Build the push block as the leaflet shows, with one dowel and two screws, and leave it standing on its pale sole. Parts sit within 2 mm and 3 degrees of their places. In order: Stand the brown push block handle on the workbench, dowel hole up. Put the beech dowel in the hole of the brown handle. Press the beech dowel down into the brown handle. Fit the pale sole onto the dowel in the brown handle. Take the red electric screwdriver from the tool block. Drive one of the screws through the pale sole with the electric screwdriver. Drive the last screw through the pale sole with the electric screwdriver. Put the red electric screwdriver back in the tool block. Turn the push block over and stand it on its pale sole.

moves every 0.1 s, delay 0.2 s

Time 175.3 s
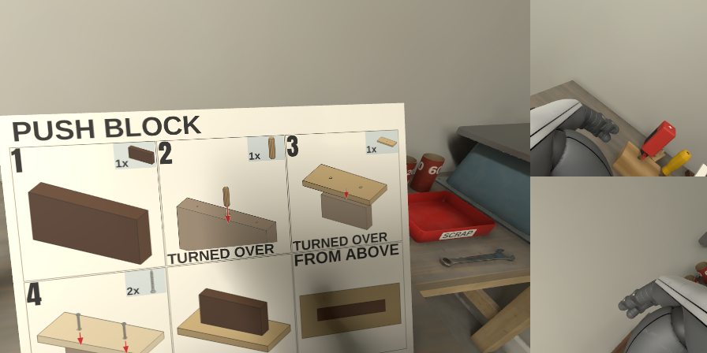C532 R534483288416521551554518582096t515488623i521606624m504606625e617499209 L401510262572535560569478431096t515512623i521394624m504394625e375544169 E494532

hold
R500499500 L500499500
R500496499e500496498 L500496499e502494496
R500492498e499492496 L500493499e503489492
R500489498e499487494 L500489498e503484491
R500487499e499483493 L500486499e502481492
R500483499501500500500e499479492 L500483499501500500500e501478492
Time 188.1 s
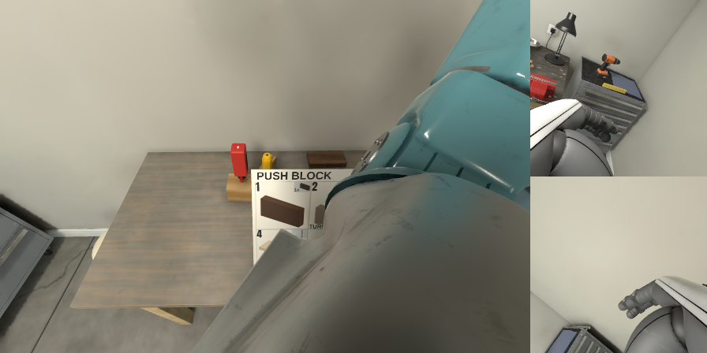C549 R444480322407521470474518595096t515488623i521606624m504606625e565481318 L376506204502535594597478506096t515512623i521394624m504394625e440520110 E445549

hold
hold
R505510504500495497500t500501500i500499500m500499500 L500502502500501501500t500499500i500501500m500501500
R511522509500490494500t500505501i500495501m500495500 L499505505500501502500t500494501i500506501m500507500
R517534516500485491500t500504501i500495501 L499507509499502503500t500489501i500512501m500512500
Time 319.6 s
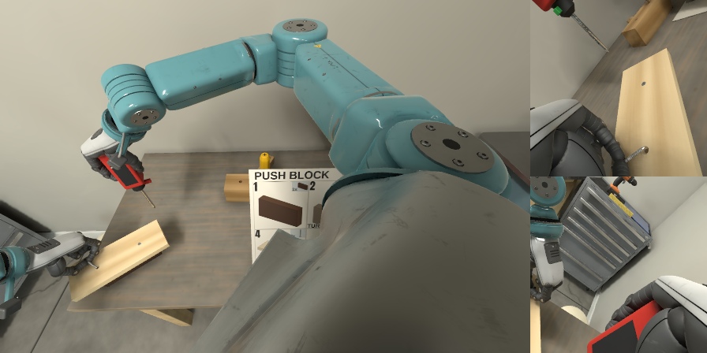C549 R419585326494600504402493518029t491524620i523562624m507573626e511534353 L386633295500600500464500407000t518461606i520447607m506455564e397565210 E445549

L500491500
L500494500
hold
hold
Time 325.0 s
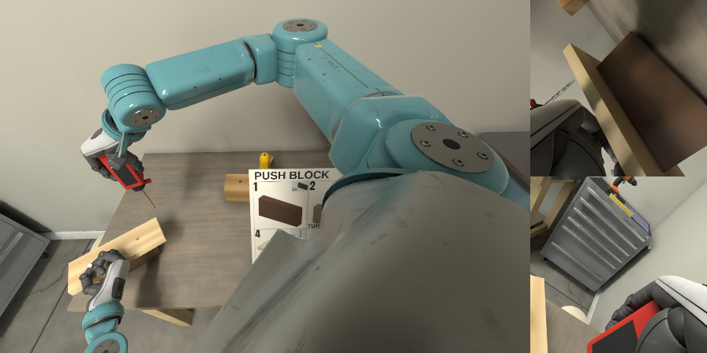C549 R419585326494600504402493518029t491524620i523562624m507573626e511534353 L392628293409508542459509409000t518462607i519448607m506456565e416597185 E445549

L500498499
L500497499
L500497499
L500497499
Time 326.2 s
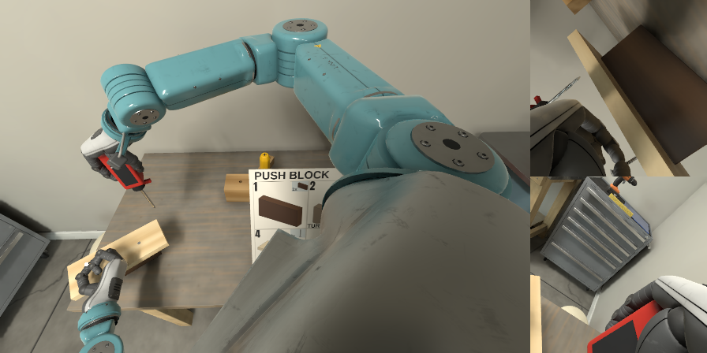C549 R419585326494600504402493518029t491524620i523562624m507573626e511534353 L392625293409508542459509409000t518462607i519448607m507456567e415596184 E445549

L500493499
L500494499
L500497500
hold
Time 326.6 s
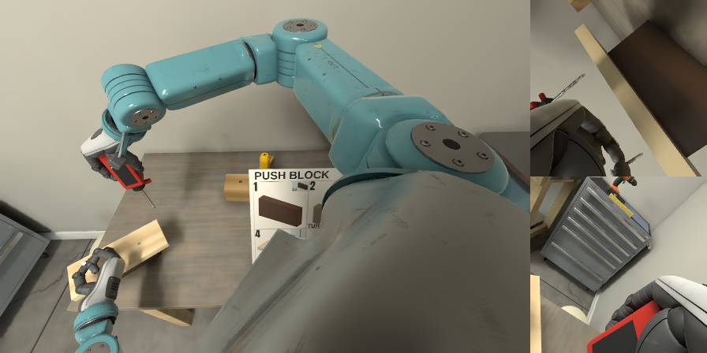C549 R419585326494600504402493518029t491524620i523562624m507573626e511534353 L392622292409508542459509409000t518462607i519448607m507456567e414596183 E445549

hold
R498499502500498500500 L500499500497501499500
R496499505500495500500 L500499499495503498500
R493499507500492500500 L500499499493505497500
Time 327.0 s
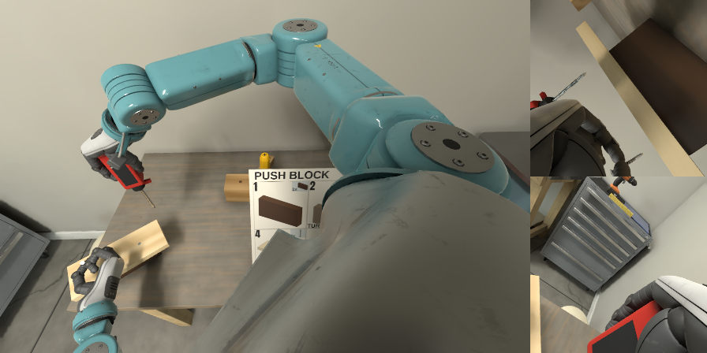C549 R419585326494600504402493518029t491524620i523562624m507573626e511534353 L392622293409508542459509409000t518462607i519448607m507456567e414596183 E445549

R491500509500490500500 L500499499492506497500t500497498i500501500
R490500509500488500500 L500498499491507496500
R490500511500488500500 L500499499490507496500
R489499512501488500500 L500499500490508496500
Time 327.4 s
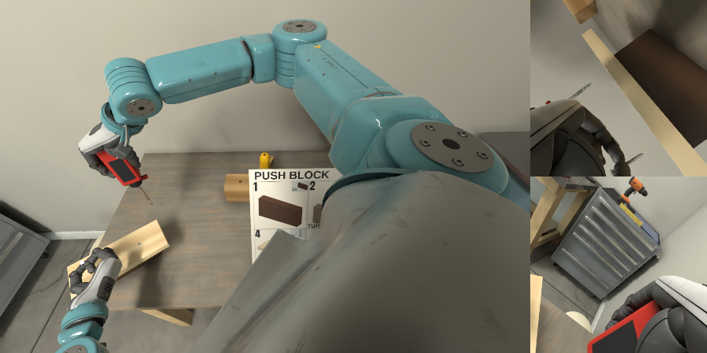C549 R416586329494600503400494506029t491524620i523562624m507573626e511534353 L392622292413516547453501412000t518462607i519448608m507456567e410592181 E445549

R488499512501487501500 L499500500489508495500
R488500511500487501500 L499500500489508495500
R489501511500487500500 L499501500488508495500
R489500511500487500500 L500501500488508495500
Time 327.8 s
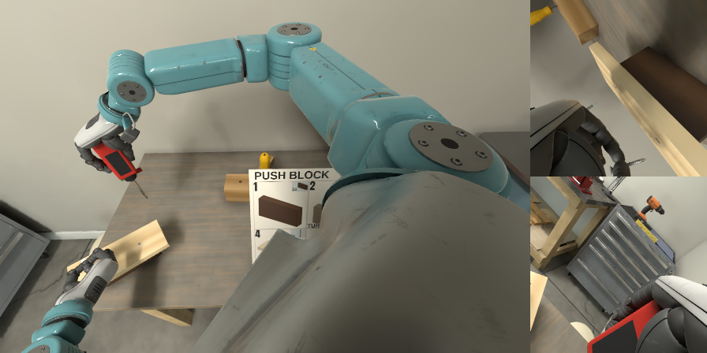C549 R411586334493600502401493487029t491524620i523562624m507573626e509535352 L392622293420529553443492418000t518462607i519447608m507456567e402584181 E445549

R489500512501487500500 L500502500489508495500i500503498
R489500512501487500500 L500503500489508495500t500497498
R489500511501487500500 L499503500489507495500i501504498m500500499
R490500510500488501500 L499502500490506496500t501496498
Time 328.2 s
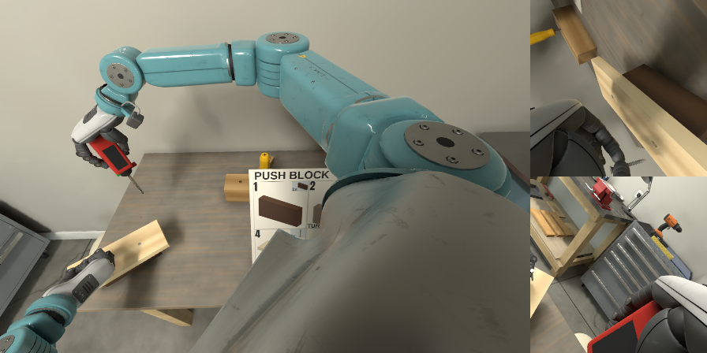C549 R406587339493600500405494469029t491524620i523562624m507573626e504538351 L393623293429543556433483428000t518462607i519447608m507456567e394572184 E445549

R491500509501490501500 L500502500491506496500m500499498
R493499507501493500500 L501502501492506496500t500495497
R495499505501495500500 L500502501494504497500m500500498
R498499502500497500500 L500501500496502498500
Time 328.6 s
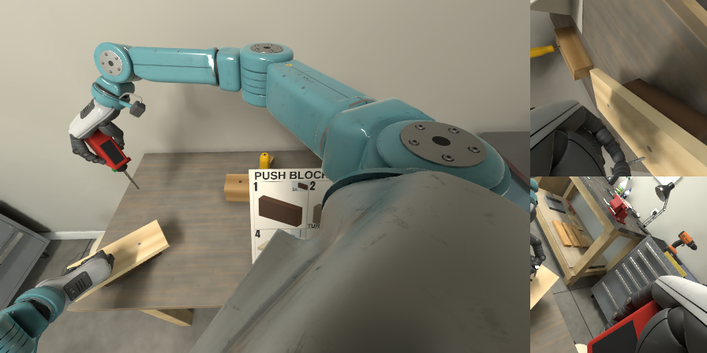C549 R402587342493600499411493455029t491524620i523562624m507573626e497541348 L393625293436553556426478436000t518462607i519448608m507456566e389559190 E445549

hold
hold
hold
L500500500500500499500
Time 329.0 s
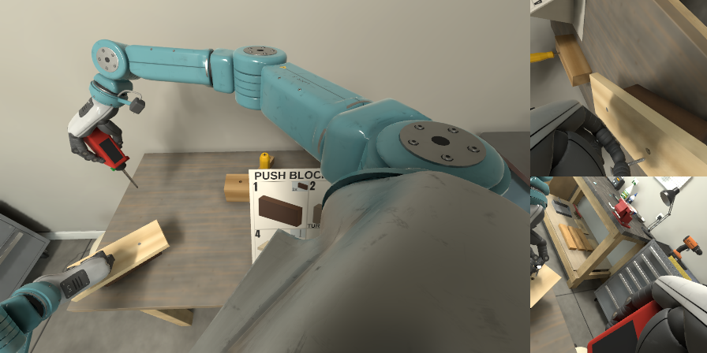C549 R401587344493600499413493451029t491524620i523562624m507573626e494542346 L393625293440559555423477441000t518462607i519448608m507456565e388553194 E445549

L500500500501500498500
L500500500501500498500
L499500500501500498500
L499500500501500498500
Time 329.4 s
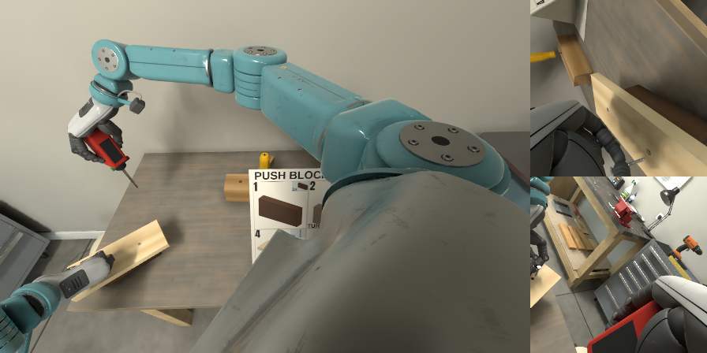C549 R401587344493600499413493451029t491524620i523562624m507573626e494542346 L393625293441559555422479441000t518462607i519448608m507456565e388553194 E445549

L500500499501500497500
L500500499501500497500
L500500500501500497500
L500500500
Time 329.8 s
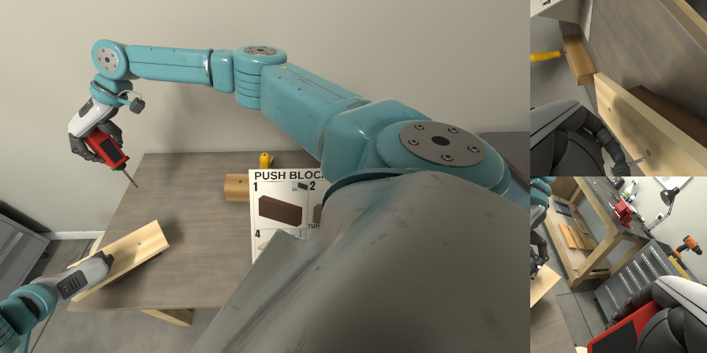C549 R401587344493600499413493451029t491524620i523562624m507573626e494542346 L393625293444561556422482440000t518462607i519448608m507456565e388553193 E445549

L500499500501500498500
L499499500501500497500
R500499500 L500500500501500497500
L500500500501500498500
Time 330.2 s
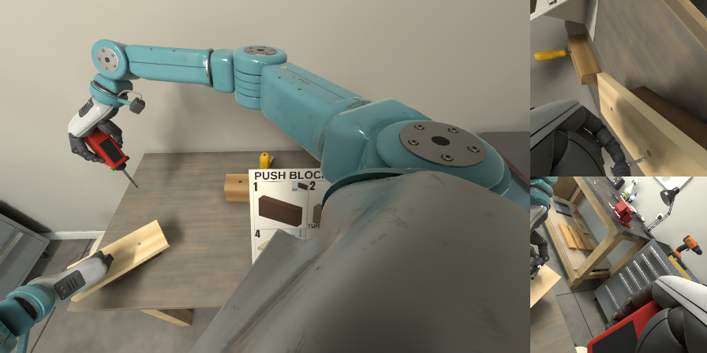C549 R401587344493600499413493451029t491524620i523562624m507573626e494542346 L393625293446562557421486440000t518462607i519448608m507456565e388553192 E445549

L500500499501500498500
L499500500501500497500
L500500500501500497500
L500500500501500498500
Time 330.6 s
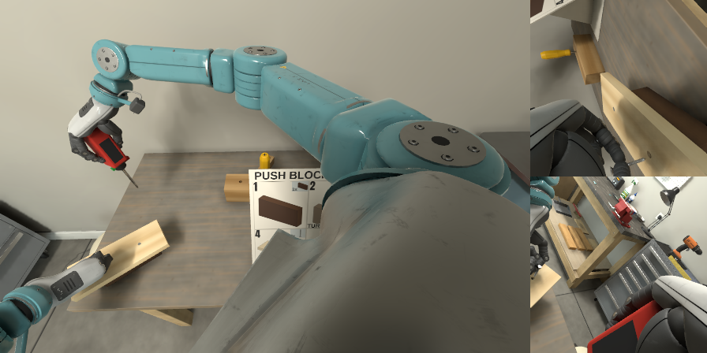C549 R401587344493600499413493451029t491524620i523562624m507573626e494542346 L393625293448563558421490440000t518462607i519448608m507456565e388553192 E445549

L500500500501500498500
L500500500501500497500
L500500499
L499500499500500498500
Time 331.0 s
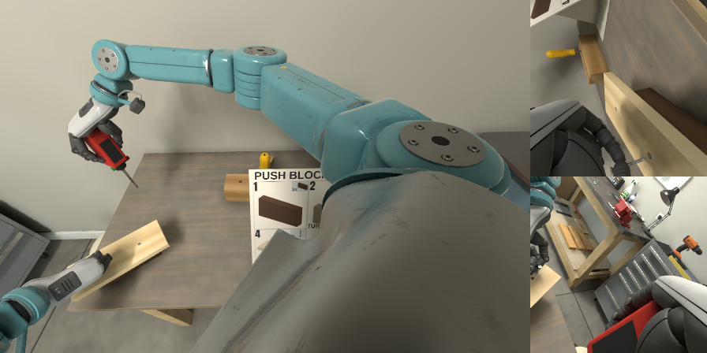C549 R401587344493600499413493451029t491524620i523562624m507573626e494542346 L393626293450564558420493440000t518462607i519448608m507456565e388554191 E445549

L499500500501500497500
L500501500
L501502499
L500502500500500499500
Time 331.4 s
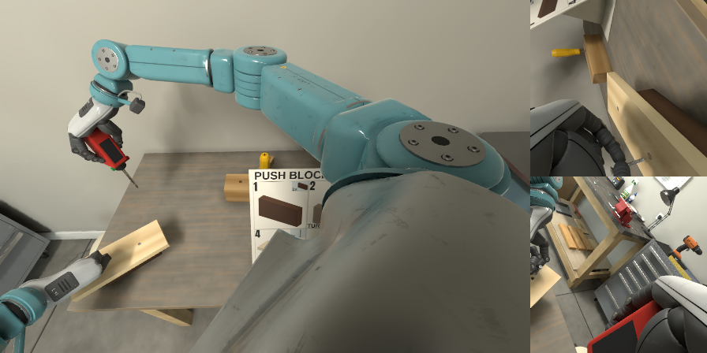C549 R401587344493600499413493451029t491524620i523562624m507573626e494542346 L393626293453566559420497440000t518462607i519448608m507456565e388554191 E445549

L500501500
hold
hold
hold
L500500500
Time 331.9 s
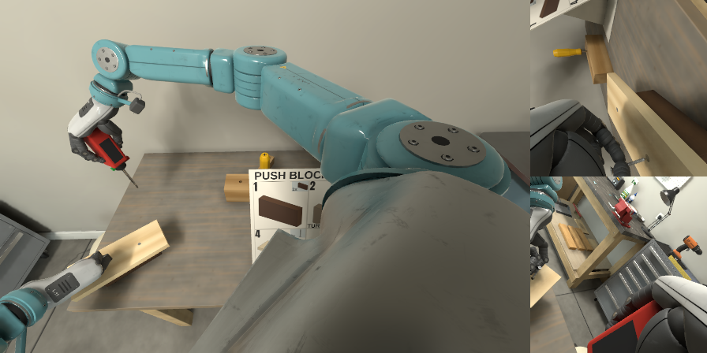C549 R401587344493600499413493451029t491524620i523562624m507573626e494542346 L393626293454566559420498440000t518462607i519448608m507456565e388554191 E445549

L500501500
L500502500
L500502500
L500502500
L500502500
L501502500
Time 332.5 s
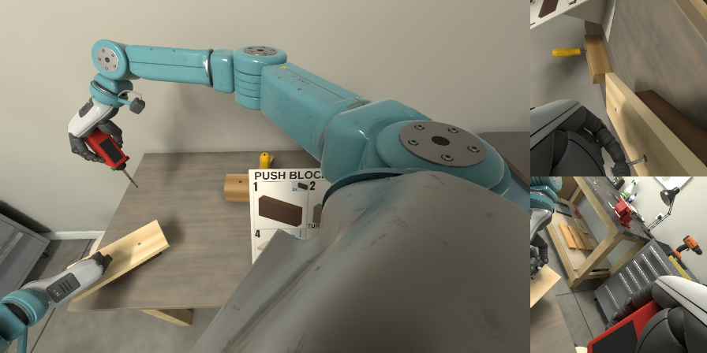C549 R401587344493600499413493451029t491524620i523562624m507573626e494542346 L393627293454566559420498440000t518462607i519448608m507456565e388555191 E445549

hold
hold
L500500500
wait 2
L500501500
L500502500
L500503500
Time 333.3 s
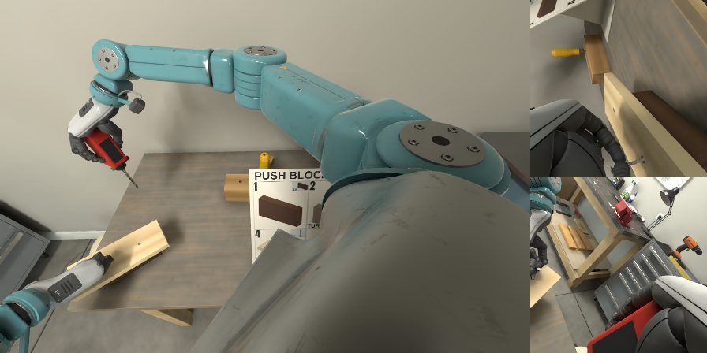C549 R401587344493600499413493451029t491524620i523562624m507573626e494542346 L393628293454566559420498440000t518462607i519448608m507456565e389556191 E445549

L500503500
L500503500
L500503500
L500504500
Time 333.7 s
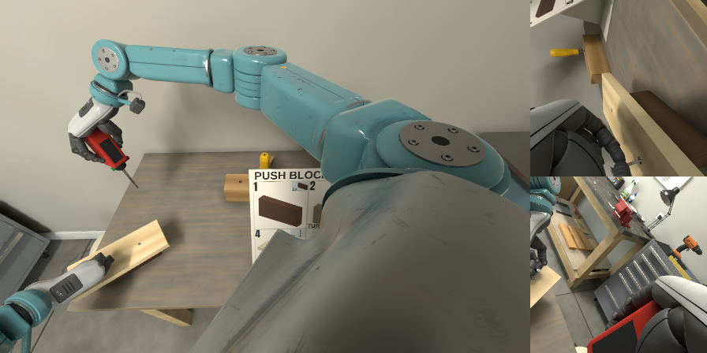C549 R401587344493600499413493451029t491524620i523562624m507573626e494542346 L393629293454566559420498440000t518462607i519448608m507456565e389556191 E445549

L500504500
L500503500
L500502500
hold
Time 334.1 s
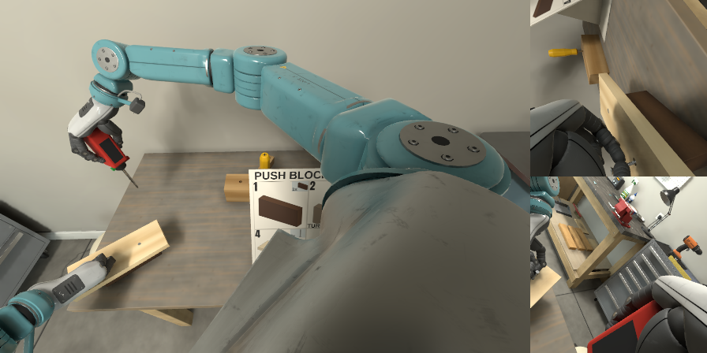C549 R401587344493600499413493451029t491524620i523562624m507573626e494542346 L393631293454566559420498440000t518462607i519448608m507456565e389558192 E445549

hold
hold
Lt500497499i500502499
Lt500500501i500501500
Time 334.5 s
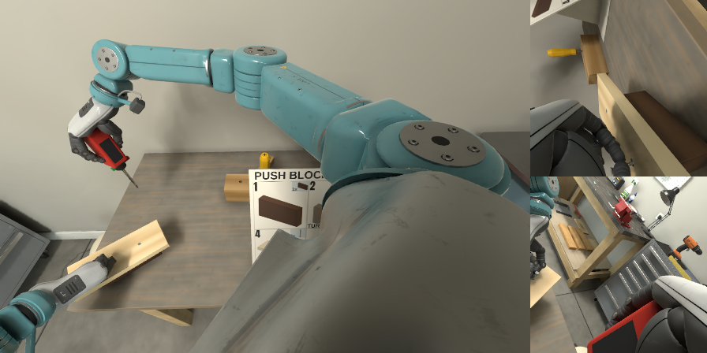C549 R401587344493600499413493451029t491524620i523562624m507573626e494542346 L393631293454566559420498440000t518462607i519448608m507456565e389558192 E445549

Lt500501500i500499500
Lt500502500i500498500
Lt500503499i500496500m500500501
Lt500507500i499491500m500501504
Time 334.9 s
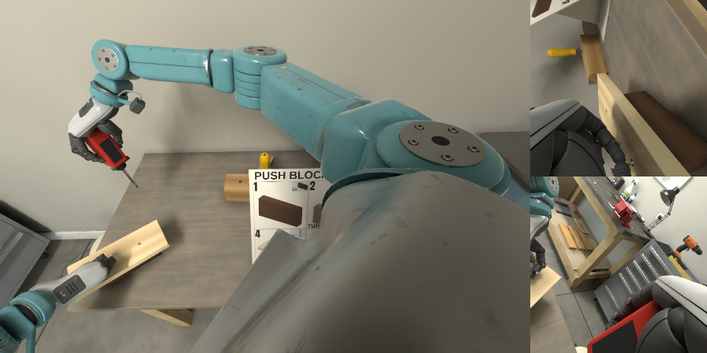C549 R401587344493600499413493451029t491524620i523562624m507573626e494542346 L393631293454566559420498440000t518463607i519448608m507456564e389558192 E445549

Lt500508500i499489500m500500506
Lt500505500m500500506
Li499496500m500500506
hold
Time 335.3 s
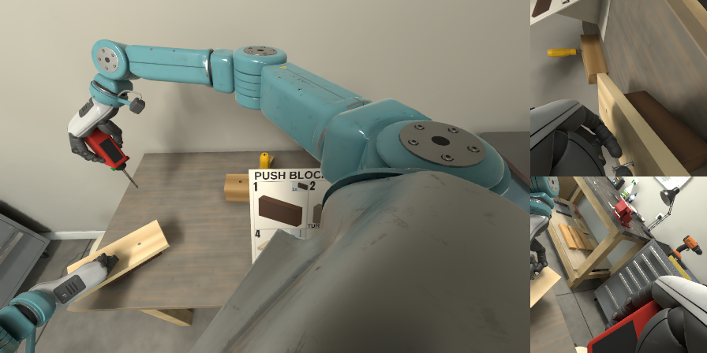C549 R401587344493600499413493451029t491524620i523562624m507573626e494542346 L393631293454566559420498440008t518470607i518438608m507457569e389558192 E445549

hold
hold
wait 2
L503497495
L507493491
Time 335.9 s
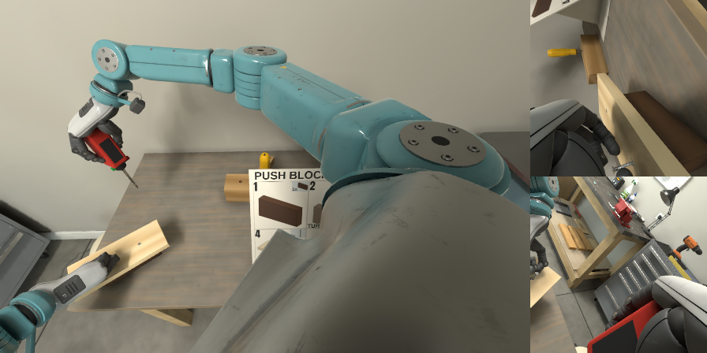C549 R401587344493600499413493451029t491524620i523562624m507573626e494542346 L393631293454566559420498440009t518470607i518436608m507457574e389558192 E445549

L510486487
L512481485
L514476483
L515475482
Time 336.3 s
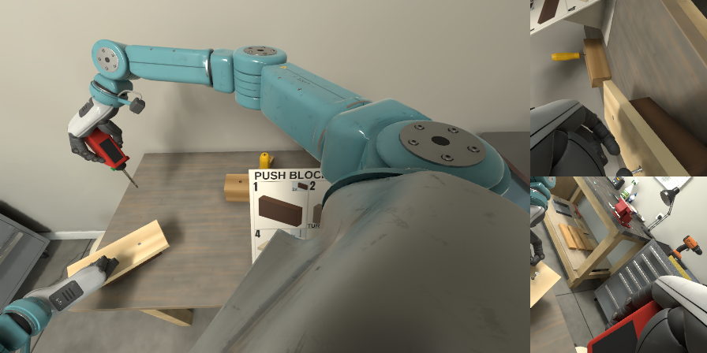C549 R401587344493600499413493451029t491524620i523562624m507573626e494542346 L396627289453566559420498440009t518470607i518436608m507457574e389557188 E445549

L513477483
L510482487
L506490493
hold
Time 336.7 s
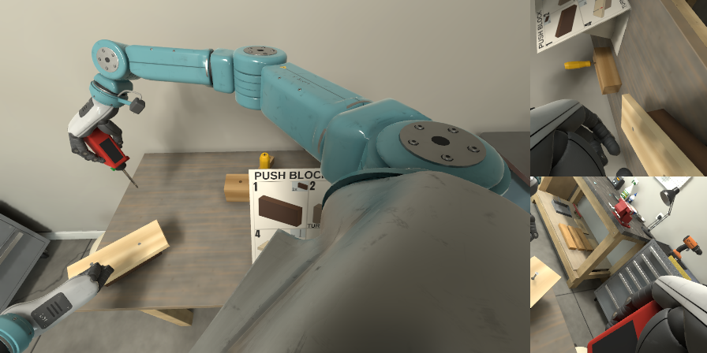C549 R401587344493600499413493451029t491524620i523562624m507573626e494542346 L401617282453566559420498440009t518470607i518436608m507457574e387552179 E445549

hold
hold
Lt504499501i500497501m500500502
Lt525486502i498480509m499500514
Lt542469495i500448506m497472545
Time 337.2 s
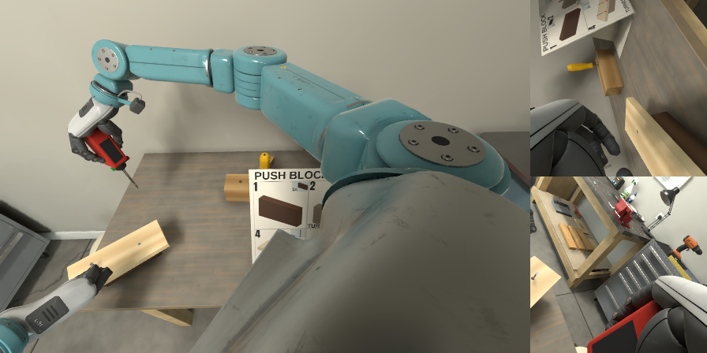C549 R401587344493600499413493451029t491524620i523562624m507573626e494542346 L402616281454566559420498440009t518470607i518436608m507457574e387550177 E445549

Lt544452482i504432492m497419545
Lt524444469i507447485m499398518
Lt500452469i508473485m501419489
Rt524548480i497474487m499480492 Lt487468478i507490492m501463481
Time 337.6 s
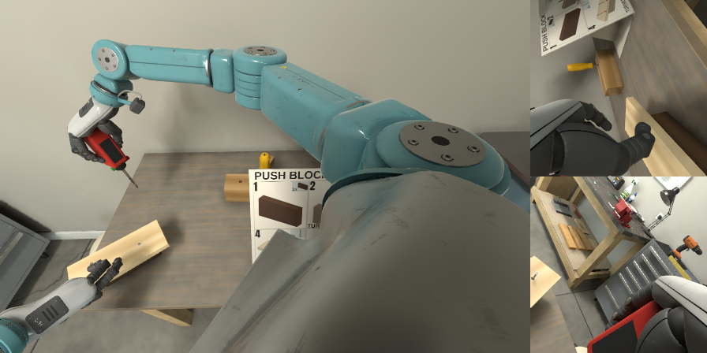C549 R401587344493600499413493451029t491524620i523562624m507573626e494542346 L402616281454566559420498440028t564436601i518377612m503411627e387550177 E445549

Lt489486491i503500500m500491493
Lt496504503i495522517m499518510
Rm497482493 Lt495522512i491555528m499566515
Lt485537513i492579521m501596484
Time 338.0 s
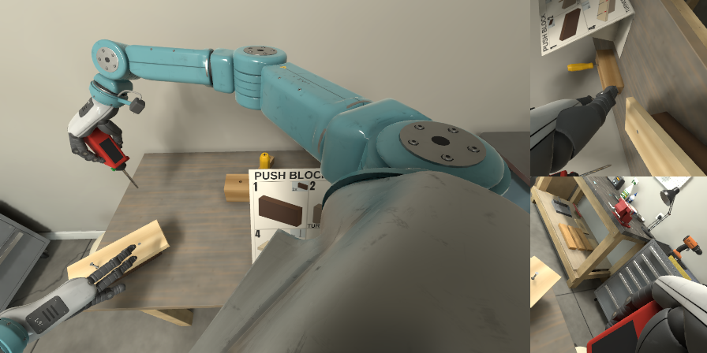C549 R401587344493600499413493451028t491524620i523562624m509572626e494542346 L402616281454566559420498440024t558397574i526362602m504353609e387550177 E445549

Lt472546504i497566509m503581458
Lt471538496i500539499m502541455
Lt478525494
Lt490511496m500502493
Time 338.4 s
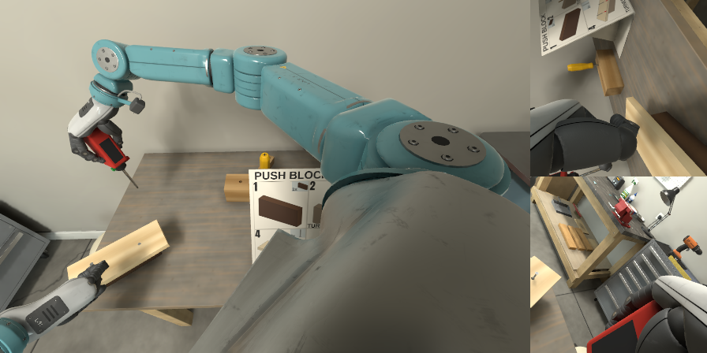C549 R401587344493600499413493451029t491524620i523562624m509572626e494542346 L402616281454566559420498440000t544429587i516434628m505447602e387550177 E445549

Lt496503497i500504499m500500495
R500498498e500494501 L500499500501499499500t498502499i500504499
R499498494500502500500e501495501 L500500501502496496500i500504499
R497497490500504500500e502496501 L502501503504493493500t498502499
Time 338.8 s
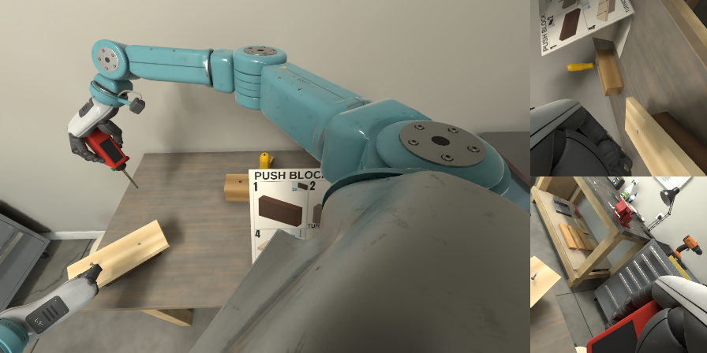C549 R401587344493600499413493451029t491524620i523562624m509572626e494542346 L402616281454566559420498440000t523454581i517448626m506456576e387550177 E445549

R496497486500506500500 L502501504506490492500
R496497483500507500500 L503501505508488490500
R495496480500508500500 L502500505508487489500
R495496479500509500500 L502501505508487490500
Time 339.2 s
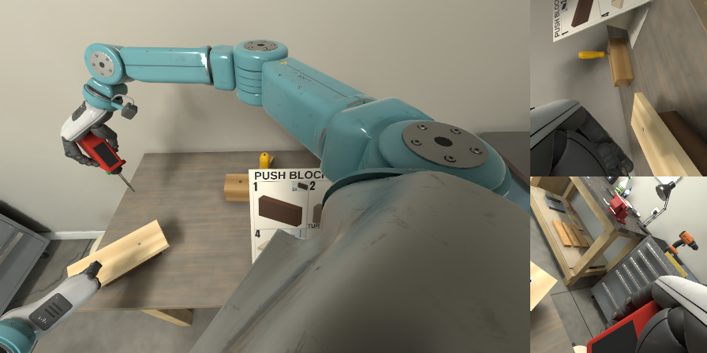C549 R400586339493600499410493457029t491524620i523562624m509572626e494540346 L403616282454567558428510431000t521456580i517451625m506456575e389558174 E445549

R494495478500510501500 L502501505508487490500
R493495477500510501500 L503501505509486489500
R494496476500510500500 L503500505509487489500e522533495
R494495477500509500500e492487495 L502501505508487490500e523530497
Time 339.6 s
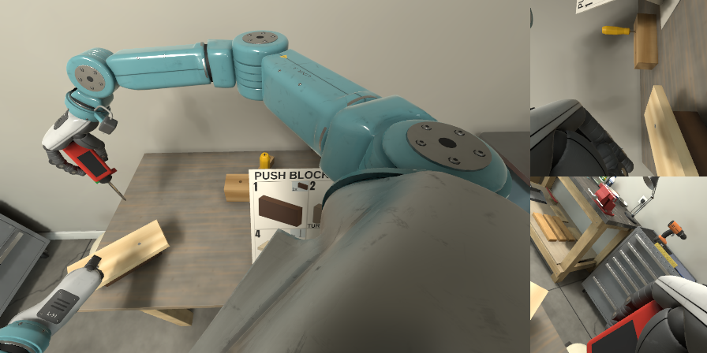C549 R398585331493600500406493468029t491524620i523562624m509572626e495537347 L404616284453568557443526422000t521456580i517451625m506456575e396573170 E445549

R494495477499509500500e491487494 L502501505508487490500e525530499
R494495477499510500500 L502501505508487490500
R494496477500510500500 L502501505508487489500
R494496477500510500500 L503501505508487489500
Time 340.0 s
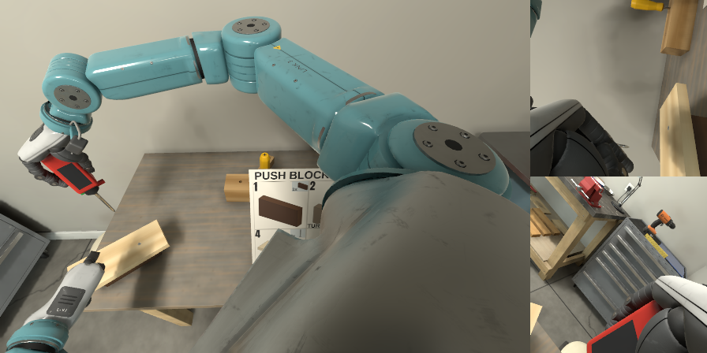C549 R395584320493600501402493483029t491524620i523562624m509572626e492532345 L405617287453569556467545417000t521456580i517451625m506456575e405586169 E445549

R494495477500510500500 L503501505508487490500
R494496477500510500500 L503500505508487490500
R494496478500510500500 L502501505508486490500
R494496477500510500500 L502501505508486489500
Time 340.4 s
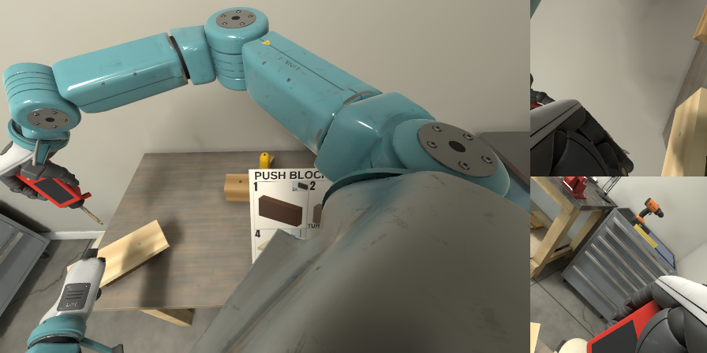C549 R392582311493600502400493497029t491524620i523562624m509572626e487529341 L406617289454570555491558419000t521456580i517451625m506456575e418598170 E445549

R494495477500510500500e484492485 L503501505508487489500
R494498477500509500500e485493485 L503500505508487490500
R496502478500507500500e486497486 L502501505508487490500
R499506481500505500500e489500489 L502501506508487490500
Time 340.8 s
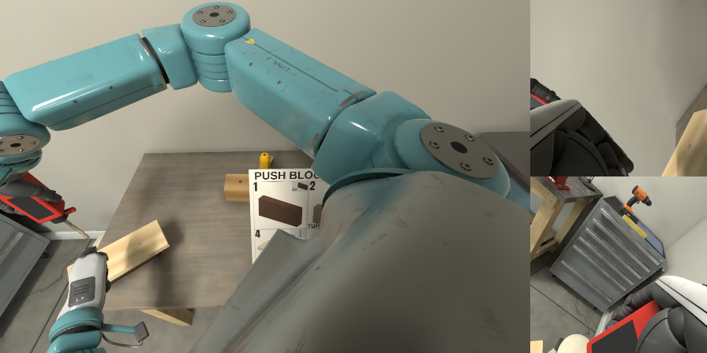C549 R390581303493600503401493510029t491524620i523562624m509572626e480527336 L406618291455571554514565426000t521456580i517451625m506456575e433606174 E445549

R501508486 L502501506508487490500e536507517
R503510489500501500500 L500507507507489491500e523503516
R503510490 L495516511505492494500e511501516
R502509492 L492521513502496497500e500500515
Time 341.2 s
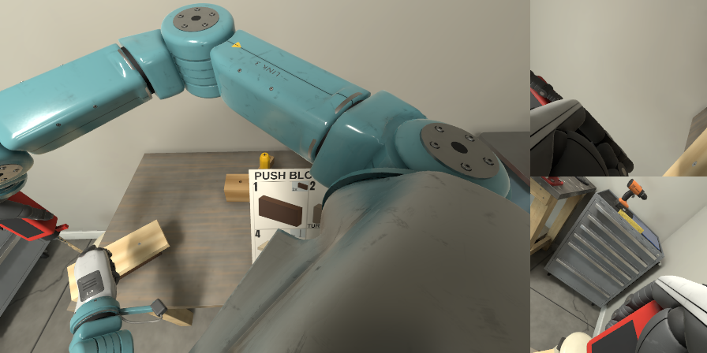C549 R389584294493600503402493518029t491524620i523562624m509572626e475526331 L407619293456572554539570440000t521456580i517451625m506456575e449611181 E445549

R502508494 L491521512501498498500e495499512
R502505496 L494515508
R501501497 L497507503500500500500
hold
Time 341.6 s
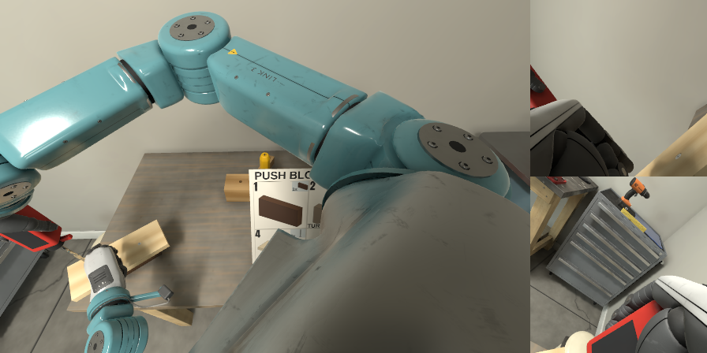C549 R390588291494600503402493518029t491524620i523562624m509572626e474528330 L404627298456572554546569445000t521456580i517451625m506456575e451611187 E445549

hold
L501500500
hold
L501503500
L500506500
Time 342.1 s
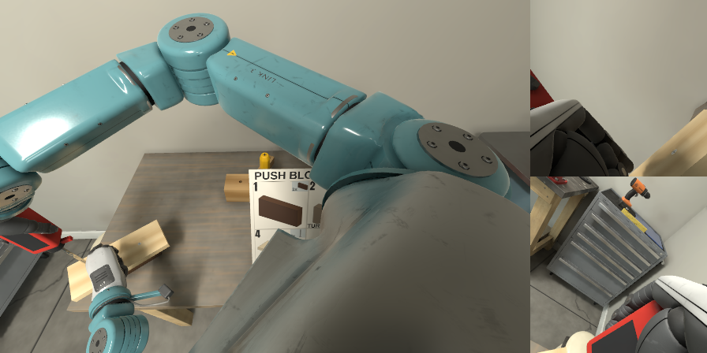C549 R390588291494600503402493518029t491524620i523562624m509572626e474529330 L404628298456572553546569445000t521456580i517452625m506456575e451611188 E445549

L500507500
L500507500
L500508500
L500508500e497500499
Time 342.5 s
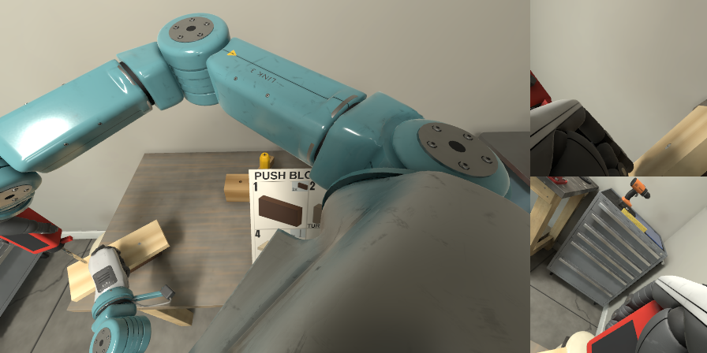C549 R390588291494600503402493518029t491524620i523562624m509572626e474529330 L404630298456572553546569445000t521456580i517452625m506456575e452611188 E445549

L500507500i500501500e493499498
Rt525548479m497481493 L499509499e493499498
hold
Li501504499
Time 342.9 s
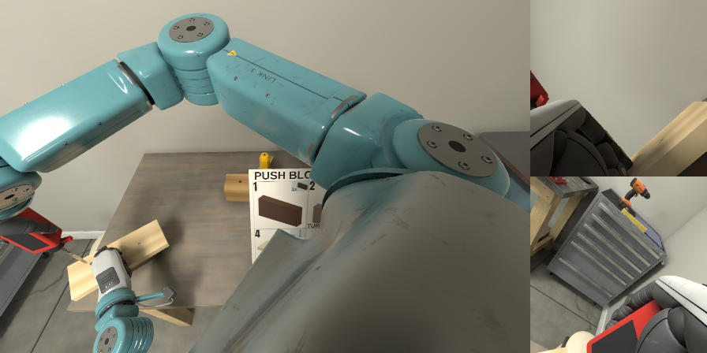C549 R390588291493600503402493518029t491524620i523562624m509572626e474529330 L404632299456571554546570445000t521456580i517449625m506456575e451611188 E445549

Li501505498
Li501506498
hold
R500500501 Li501507498
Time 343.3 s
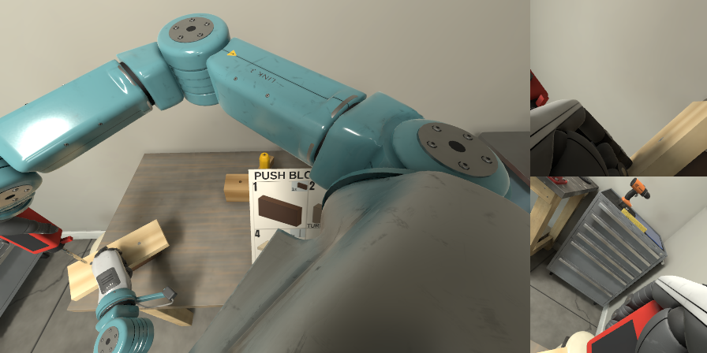C549 R390588291493600503402493518029t492523620i523562624m508572626e474529330 L404632299456571554546570445000t521456580i517448626m506456575e450611188 E445549

R501501503 Li501509497
R502503503 Li501507498
R501503502 Li501509497
R500504501
R499504501 Li502509497
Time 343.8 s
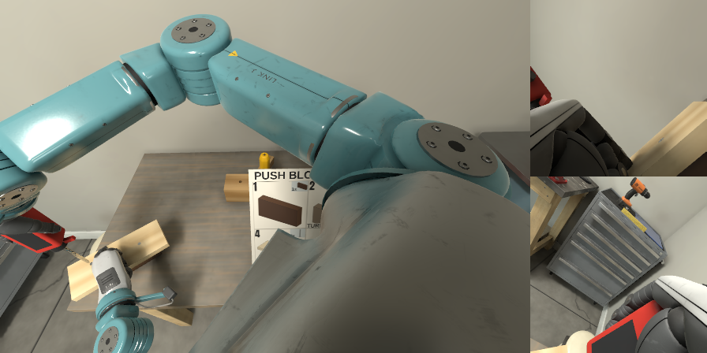C549 R390589291493600503402493518029t492523620i523562624m508572626e474529331 L404632299456571554546570445000t521456580i517450625m506456575e450611188 E445549

R499504501
R499503501 Li502509497
hold
Li501509496
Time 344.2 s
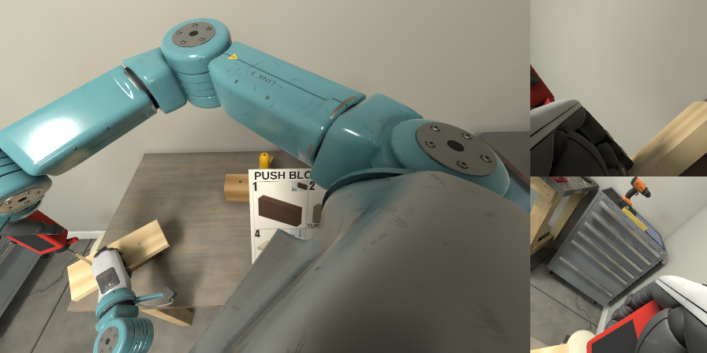C549 R390591292493600503402493518029t492523620i523562624m508572626e474530331 L404632299455571554546570446000t521456580i518451625m506456575e450611188 E445549

Li501510496
hold
Li501509497
hold
